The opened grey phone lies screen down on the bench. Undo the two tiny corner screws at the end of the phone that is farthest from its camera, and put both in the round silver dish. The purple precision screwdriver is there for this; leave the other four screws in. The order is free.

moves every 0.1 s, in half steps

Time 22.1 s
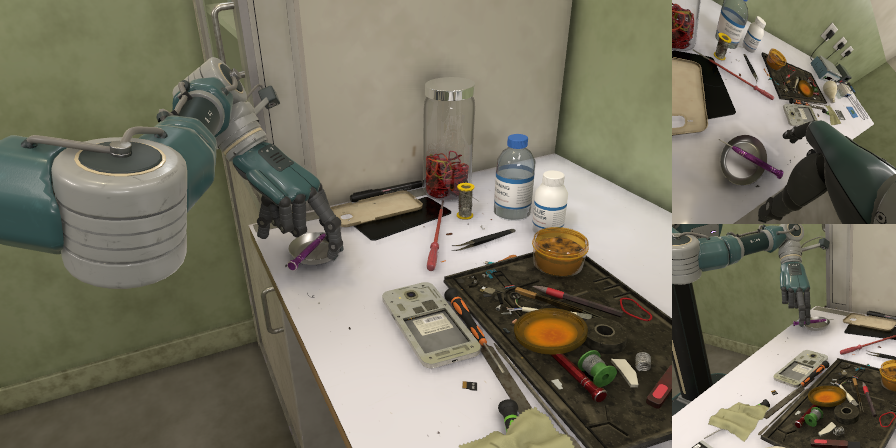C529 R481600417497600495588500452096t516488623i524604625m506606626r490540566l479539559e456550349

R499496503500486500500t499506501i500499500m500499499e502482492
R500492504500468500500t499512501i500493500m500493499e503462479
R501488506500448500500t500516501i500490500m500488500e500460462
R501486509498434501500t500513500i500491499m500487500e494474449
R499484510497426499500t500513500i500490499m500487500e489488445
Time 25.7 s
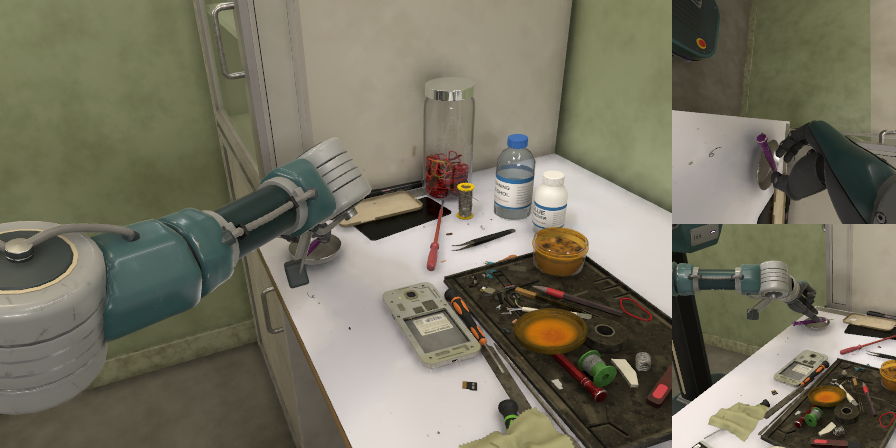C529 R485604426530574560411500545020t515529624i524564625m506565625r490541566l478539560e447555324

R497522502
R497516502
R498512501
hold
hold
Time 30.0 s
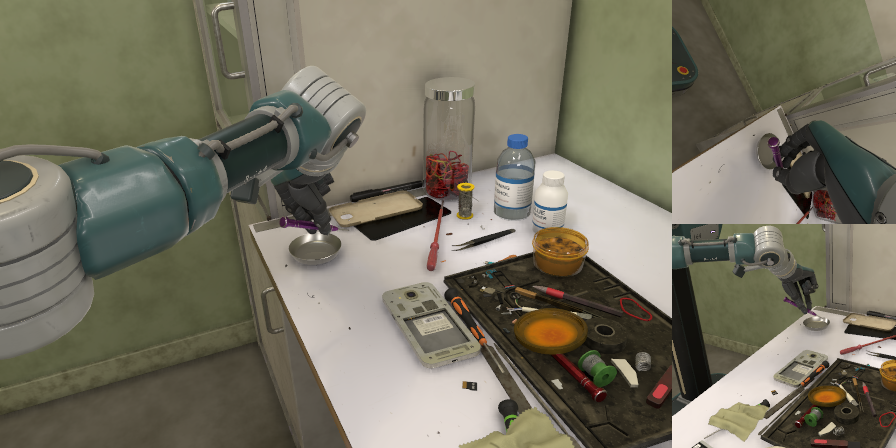C529 R489593414524595518442500581003t516537625i525555626m506556625r490542560l478540554e448540321

R517482463478552540500
R516488462482552539500
R517492459486552542500
R518492458490552544500
R520494457494550544500
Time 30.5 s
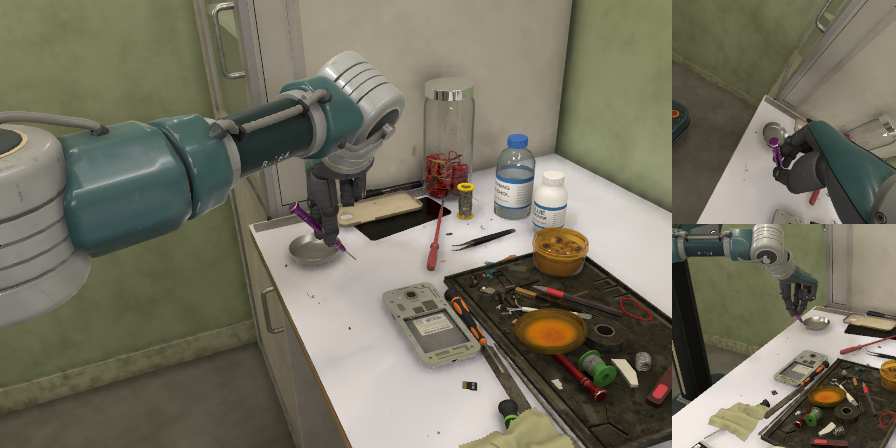C529 R493590403491600499484500599003t516537625i525555626m506556625r490542560l478540554e449536321

R519498455497550544500e494500490
R518502453502550544500
R520504452506552543500
R519510451510552543500
R516512450513550544500
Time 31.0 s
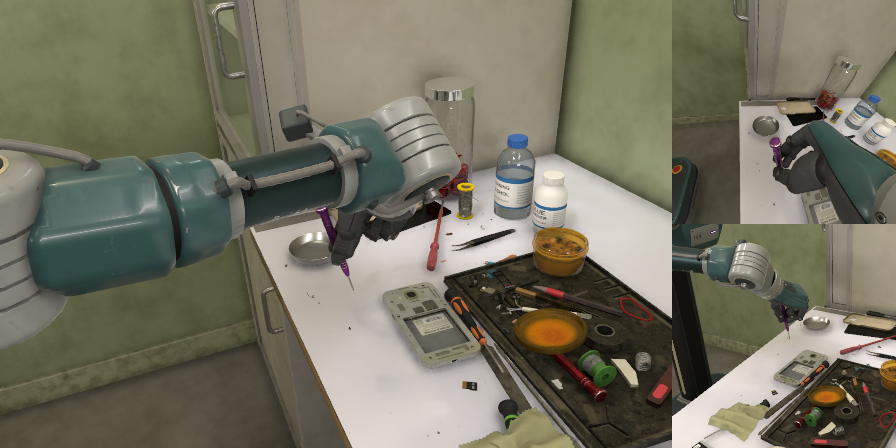C529 R497591391456589514529500596003t516537624i525555626m506556625r490542560l478540554e446538317

R515514448517550542500
R512514448522550538500
R511516446525552536500
R510518449526550533500e458546460
R508516457524542527500e464546468
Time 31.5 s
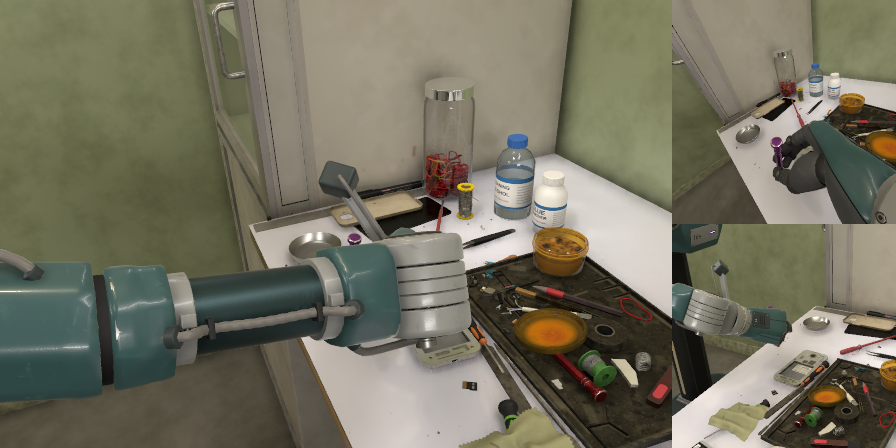C529 R500594380444565551567500574003t516537624i525555626m506556625r490542560l478540554e438546307

R504512469519530519500e469536477
R502506485511516510500e485522491
R498500497e494510499
hold
hold
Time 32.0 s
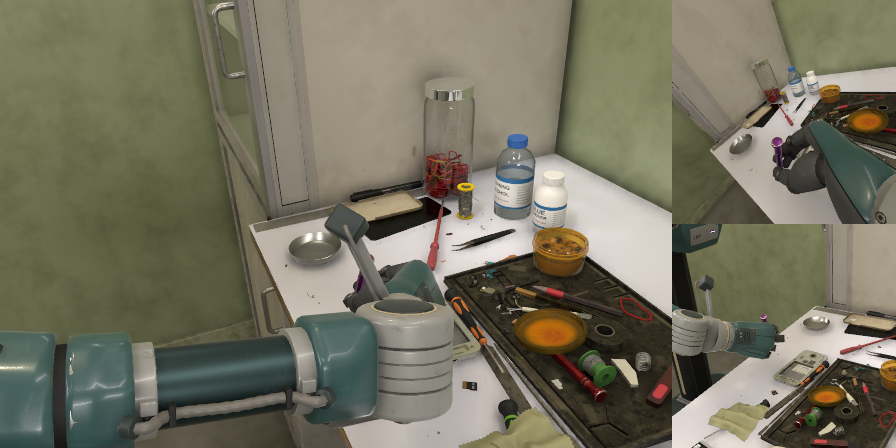C529 R501595376446554564577500564003t516537624i525555626m506556625r490542560l478540554e434551304

hold
R501508502498500497500
R504518500494500494500
R503522501
R499516503495500496500e501516506
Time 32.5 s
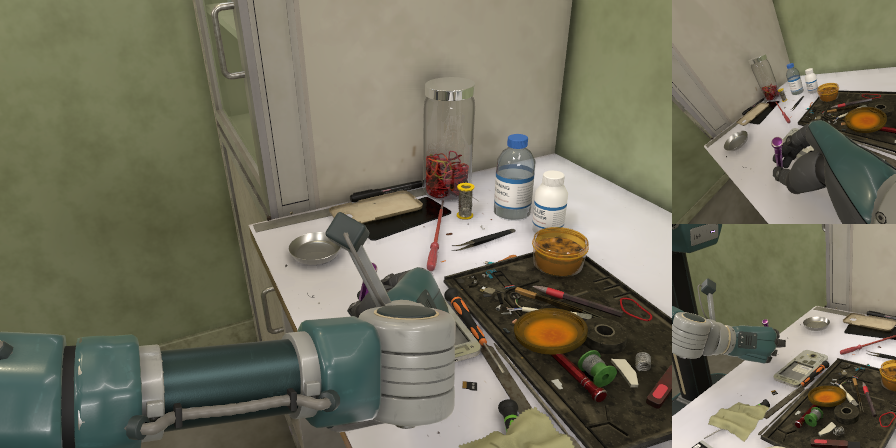C529 R502599375448557563577500564003t516537624i525555626m506556625r490542560l478540554e434552305

R497506502489500490500
R495498503480500484500
R493494504477500482500
R494494506476500480500
R496494505476500480500
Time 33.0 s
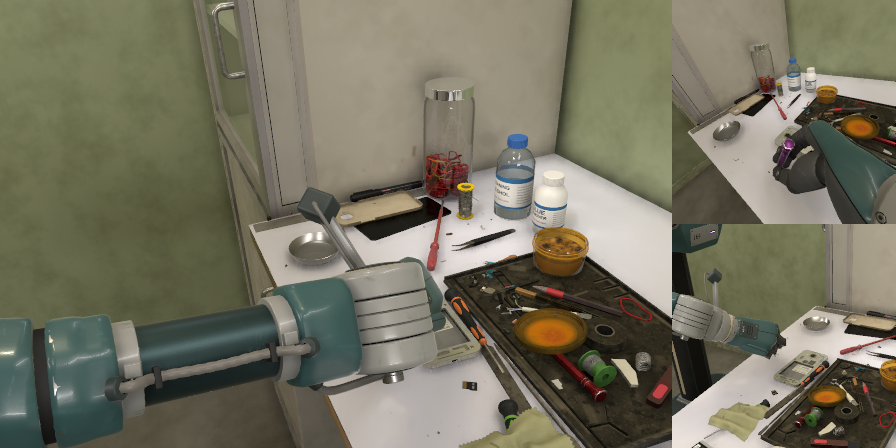C529 R502599376457574552577500564002t516538624i524554626m506556625r490542560l478540554e432549302

R496496505478500481500
R495496503485500488500
R497498502494500494500
hold
hold
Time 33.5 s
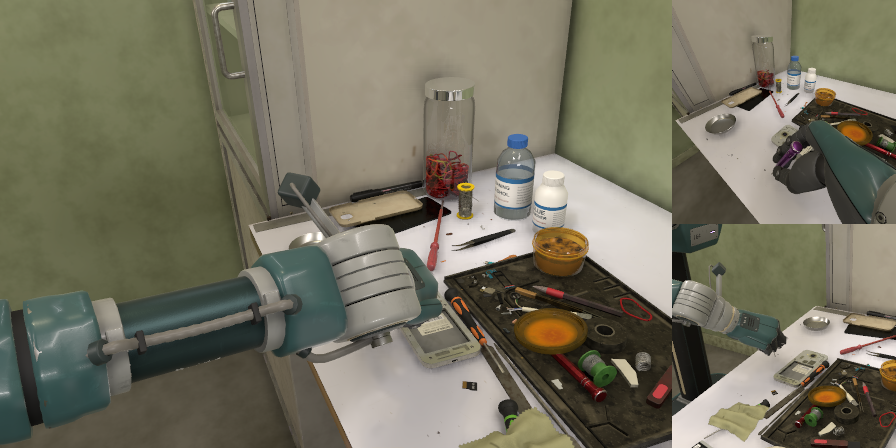C529 R502599376463581545577500564002t516538624i524554626m506555625r490542560l478540554e431547300

hold
R495496503489500490500
R493496504478500483500
R492494505473500479500
R494496506473500479500
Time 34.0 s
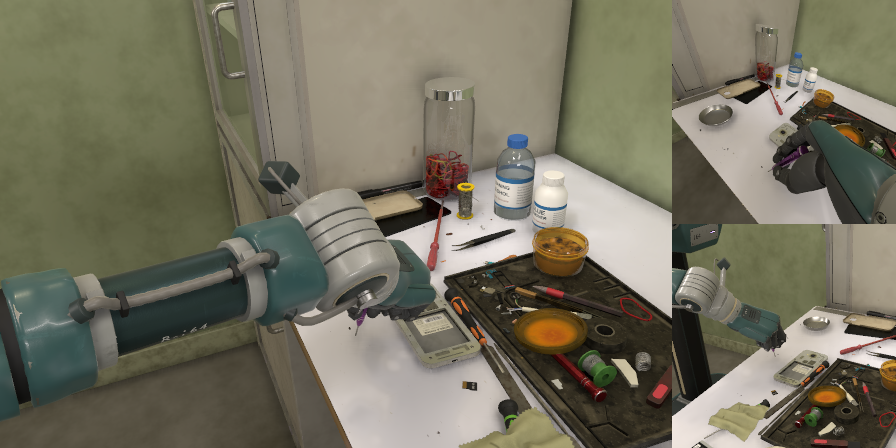C529 R502599376472590533577500564002t516538624i524554626m506556625r490542560l478540554e430544299

R494496506475500478500
R494496506475500478500
R493496507481502481500
R490496511489502486500
R487494513492502484500
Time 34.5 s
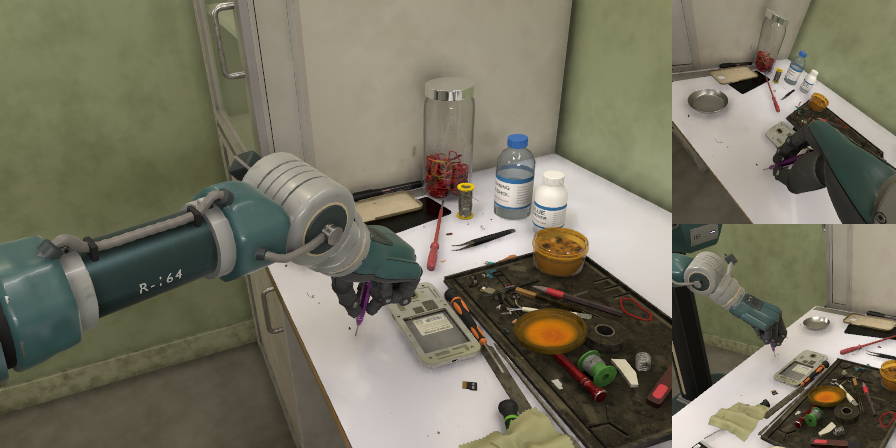C529 R501598377487597518577498563001t516538624i524554626m506556625r490542560l478540554e429541297

R483494515490500480500
R482492516489500479500
R483492518487500480500
R486492516491502482500
R489494512494502487500
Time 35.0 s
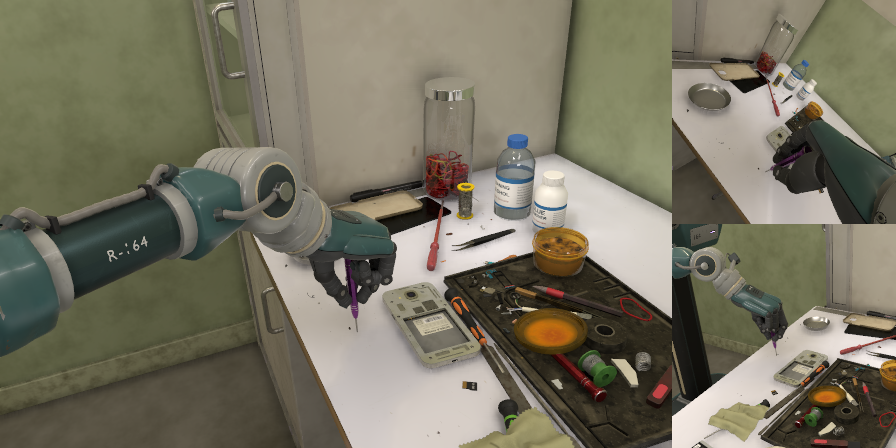C529 R498597380504599510577491563001t516538624i524554626m506555625r490542560l478540554e428540296

hold
R497498502498500497500
Re499494498
hold
R497498502
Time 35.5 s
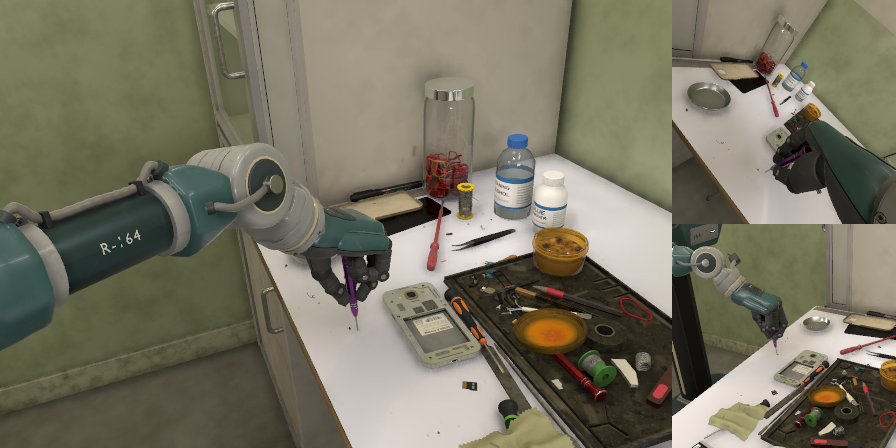C529 R498597381506599509577490563001t516538624i524554626m506555625r490542560l478540554e428540296

hold
R497502502
R498504501
R498506501
R498508501
R498506504
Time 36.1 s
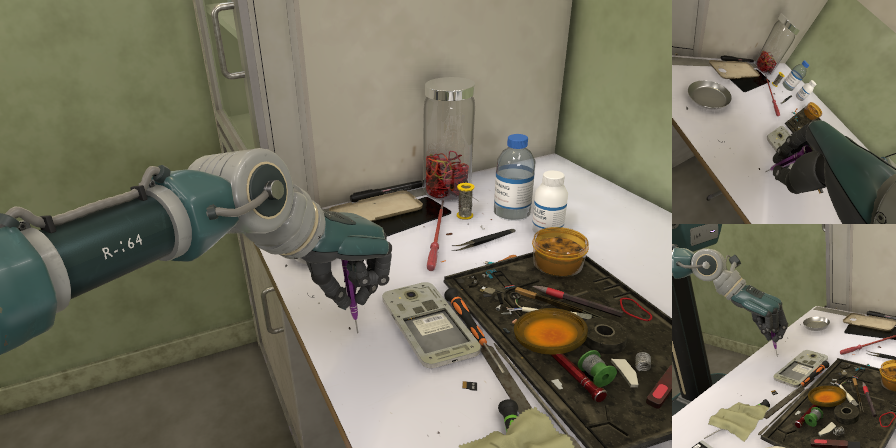C529 R498598381506599509577490563001t516539624i524554626m506555625r490542560l478540554e428540296

R498504508t500504499m500499500l501500501
R499504513
R499504513t500503499r500499501
R498506508
hold
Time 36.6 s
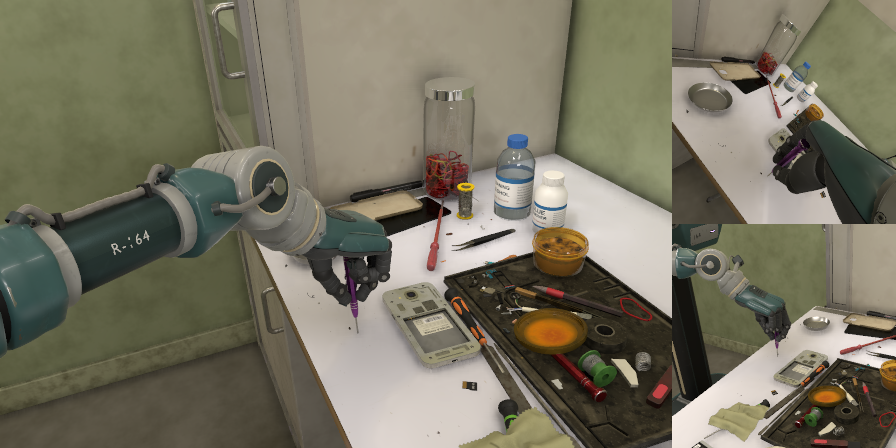C529 R498599383506599509577490563001t516538624i524554626m506555625r490541561l479540555e429541297

R497508499
R497514499
R498516501i499498499
R498516501
hold
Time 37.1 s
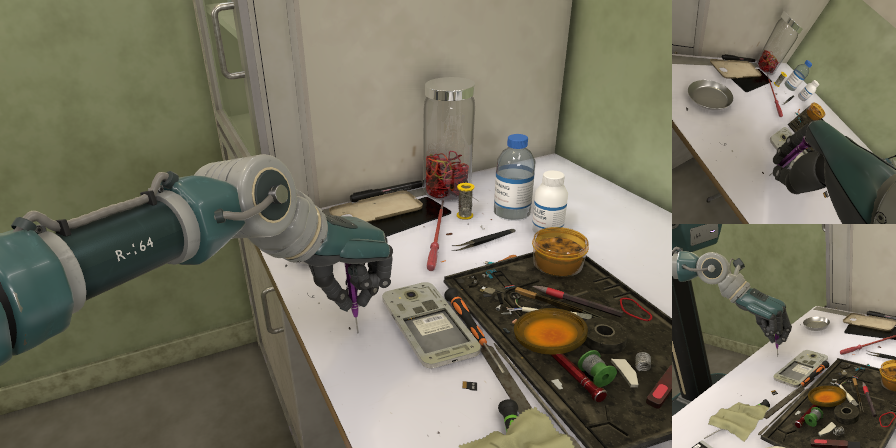C529 R498601383506599509577490563001t516538624i524553625m506556625r490541561l479540555e429541297

hold
hold
R498508501
hold
R496508500
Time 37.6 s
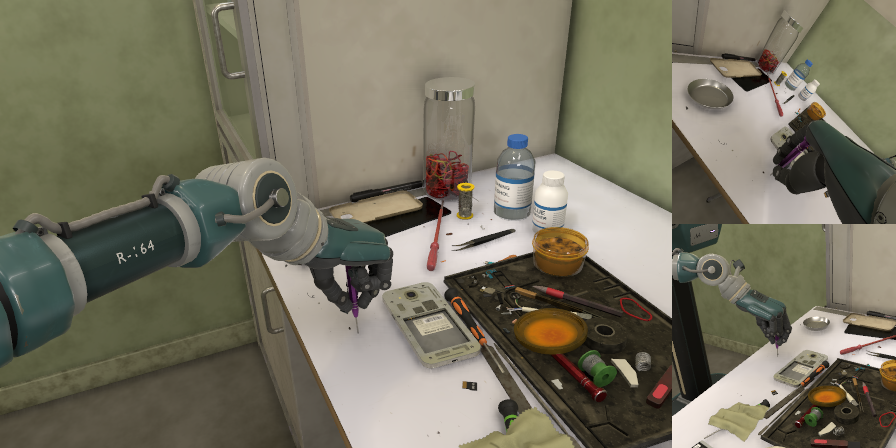C529 R498601383506599509577490563001t516538624i524552625m506556625r490541561l479540555e429542297

R496508500
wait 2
R497510499
R497512499
Rt499503499i499500500m500497499
hold
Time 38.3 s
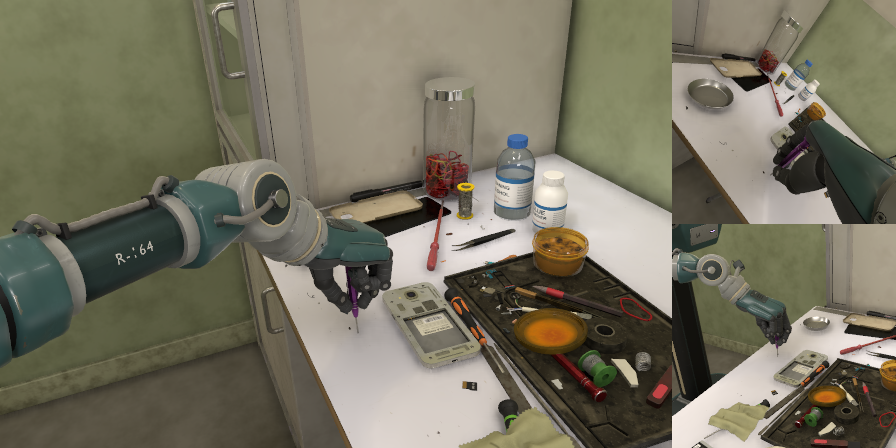C529 R498601383507599509577489563001t516538624i523553625m507555625r490541561l479540555e429542297

hold
hold
R496504500
R496496500
R496488500
R496484500
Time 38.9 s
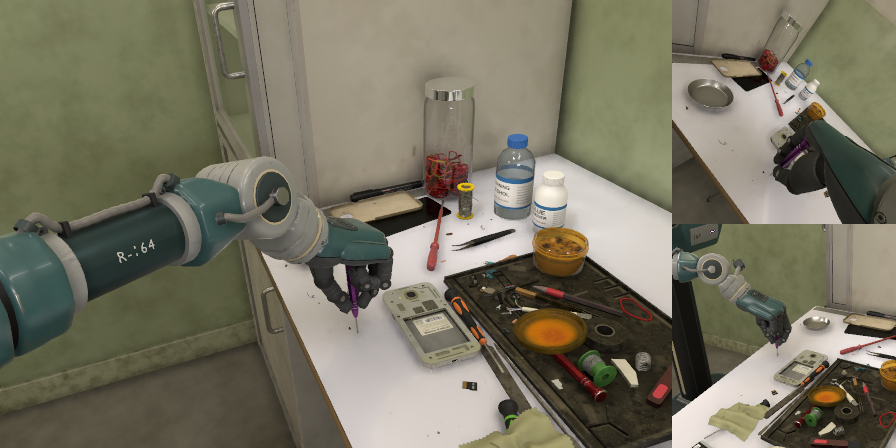C529 R498601383506599509577490563002t516538624i523553625m507555625r490541561l479540555e429541297

R497486502
hold
R498498501
hold
hold
R499488494512498504500
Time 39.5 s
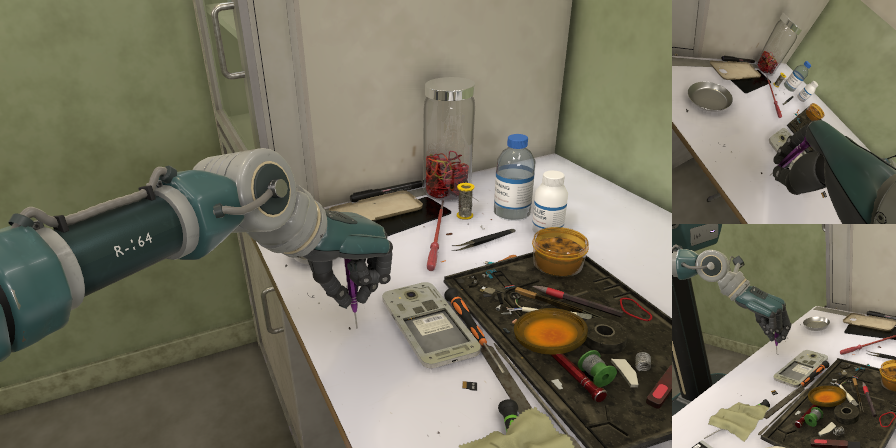C529 R498599383506599509577490563002t516538624i523553625m507555625r490541561l479540555e429541297

R503476489521498508500
R512468481518500505500
R520470483
R531480478
R541492472
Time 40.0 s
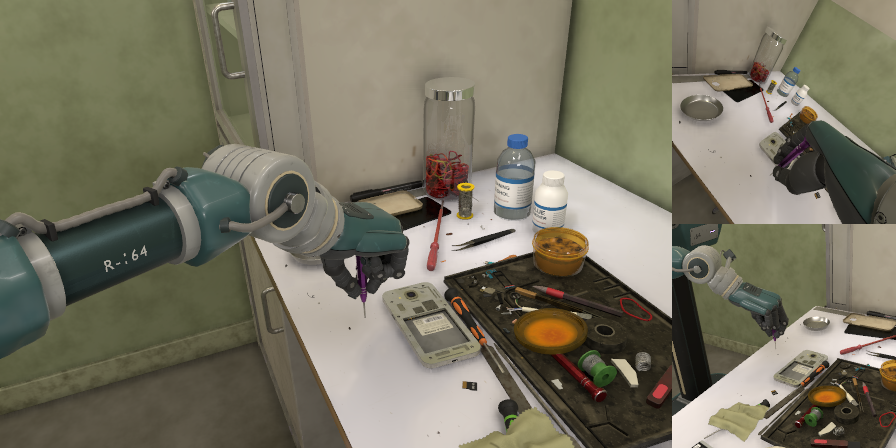C529 R502593379502598519577486562002t516538624i523553625m507555625r490541561l479540555e427540295

R546500464
R546500464t498504500i501500500
R544500465
R544500468e515500512
R537500472
